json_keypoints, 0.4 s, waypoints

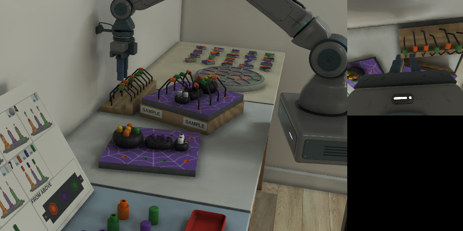R 691 -132 930, 0 0 -100, -20 -98 0, 24. Base. Camera 465 1450 1419, 3 -93 -36, -100 -5 5
{"arm": {"points": [690.2, -132.3, 1050.2, 695.1, -110.4, 930.3, 686.1, -153.4, 930.1]}, "base": [0.0, 0.0, 0.000]}

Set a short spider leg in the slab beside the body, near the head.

{"arm": {"points": [692.2, -130.8, 1010.3, 696.6, -109.8, 890.2, 687.7, -152.9, 890.4]}, "base": [0.1, 0.0, 0.001]}
